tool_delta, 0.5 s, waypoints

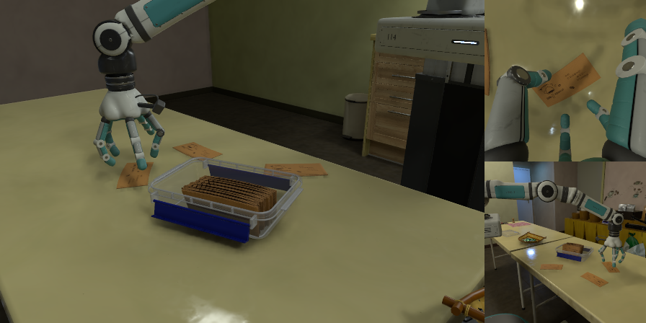R -261 304 803, 1 100 0, -99 1 -14, 81, tips 0 -49 147, 112 -37 129, 28 39 147, -29 39 147, -113 -37 129. Camera 357, -1 38 92, 100 3 0

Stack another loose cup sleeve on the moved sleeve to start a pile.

R501503539499501504501t500500499i499500501m500500500r500500500l501501501
